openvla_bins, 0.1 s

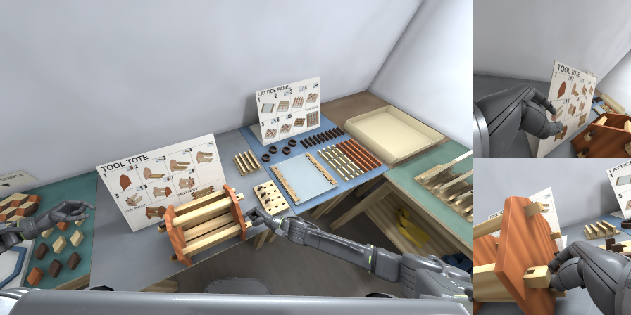R 28 244 658, -87 44 24, -24 -79 56, 0, tips 15 33 104, 18 46 106, 5 37 53, -8 36 47, -18 35 43. L -477 174 550, 94 16 29, 9 71 -69, 8, tips 12 -25 105, 13 -53 105, 5 -36 62, -8 -33 56, -18 -33 50. Base. Camera 737, 0 -63 -78

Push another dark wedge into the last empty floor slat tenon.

128 128 128 128 128 128 1 128 130 126 128 126 126 128 128 128 128 128 128 128 128 128 128 128 128 128 128 128 23 128 128 128 128 128 128 128 128 128 128 128 128 128 128 128 128 128 128
